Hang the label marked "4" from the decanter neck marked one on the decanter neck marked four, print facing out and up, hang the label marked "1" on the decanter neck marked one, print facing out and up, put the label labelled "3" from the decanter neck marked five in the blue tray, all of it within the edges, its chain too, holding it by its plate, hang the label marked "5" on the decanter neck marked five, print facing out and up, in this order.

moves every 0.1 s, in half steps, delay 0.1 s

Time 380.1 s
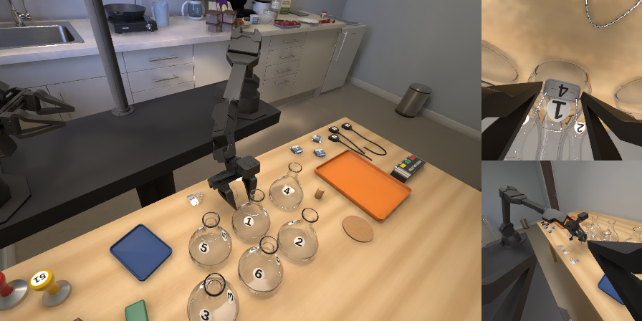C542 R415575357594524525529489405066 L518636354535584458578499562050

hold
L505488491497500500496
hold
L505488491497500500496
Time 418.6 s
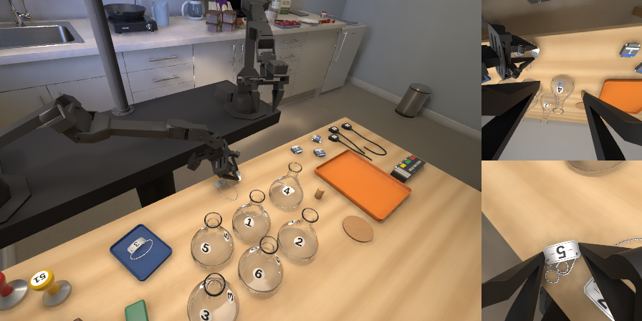C542 R510644393555584504510498401044 L529597421509590457595506532056

R498364468525540492500
R492396450533560494500
R486416437538570495500
R484422431542576493500
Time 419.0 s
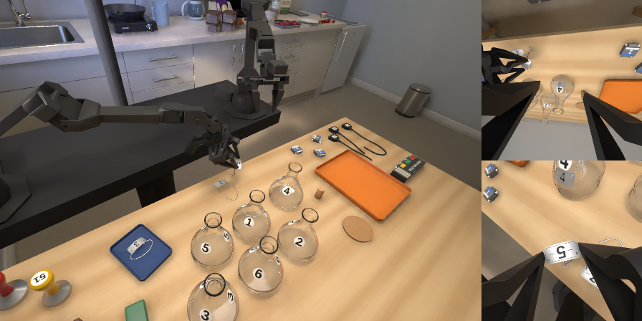C542 R509630390555583502491508401044 L529597421509590457595506532056

R483424429543576491500
R479426431542576490500
R477428433542576490500
R478428435540578489500
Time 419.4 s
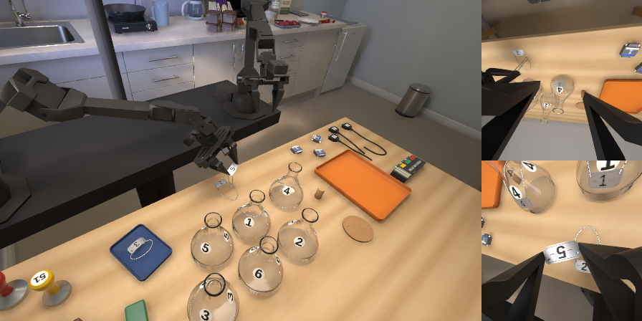C542 R504626379554584496449529419044 L529597421509590457595506532056

R478426435541578487500
R477428433540578486500
R477430433541578484500
R477432433539578483500
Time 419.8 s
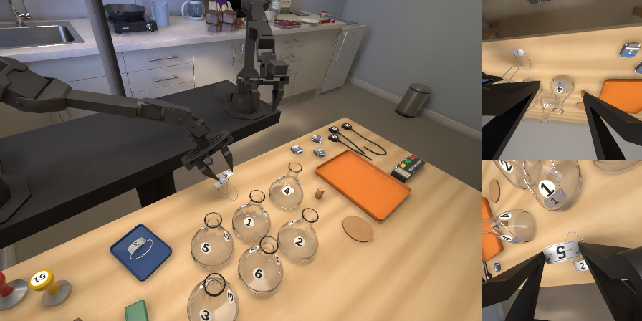C542 R500623369552585491420545459044 L529597421509590457595506532056

R479432434539578483500
R478432435538578482500
R476434437536578481500
R475438436536578481500
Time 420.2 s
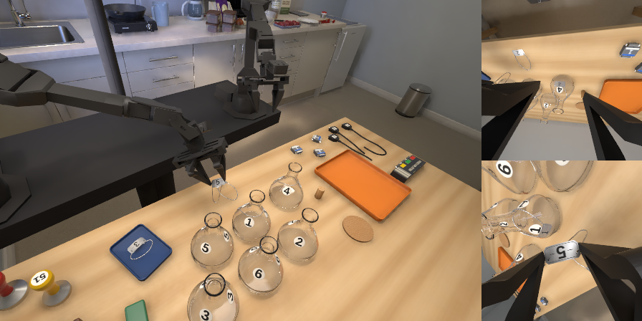C542 R495619359551585485415552510045 L529597421509590457595506532056

R475438436535578479500
R475440433536578478500
R475440433535578477500
R475442433535578477500
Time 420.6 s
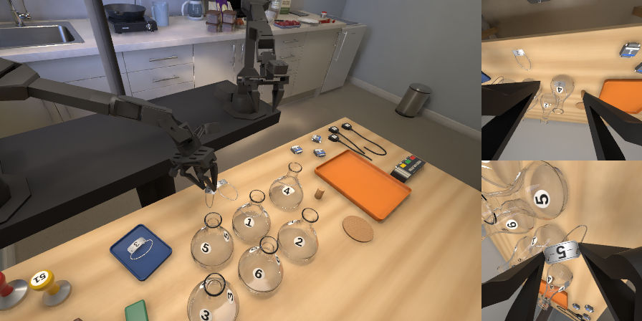C542 R491616350549585480435551557044 L529597421509590457595506532056

R475440433534578474500
R475440433534578474500
R476440434533578472500
R476440434532578470500
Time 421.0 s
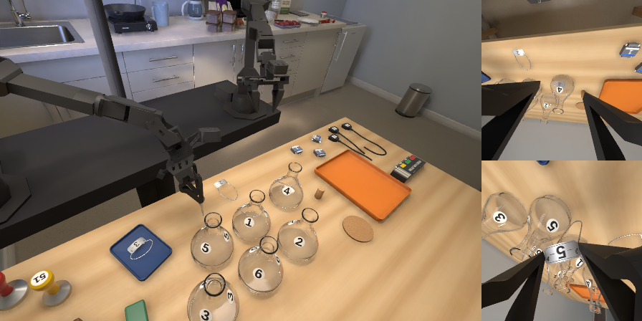C542 R486613340547584474475541588044 L529597421509590457595506532056

R478442435531578468500
R482442436531578468500
R486444437531578468500
R495450439529574467500
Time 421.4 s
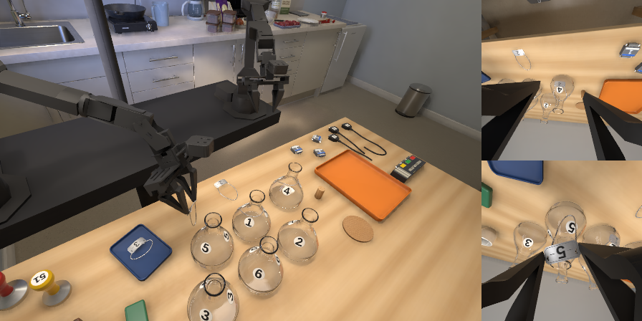C542 R483610330546583468523523595044 L529597421509590457595506532056

R508454439525566469500
R526456433516544477500
R541458428
R561472428
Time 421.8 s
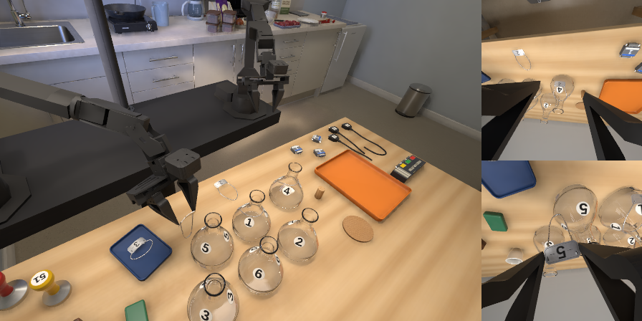C542 R482607321544582464559504580044 L529597421509590457595506532056

R578478442
R586478483
R586478521
R575476548501500493500
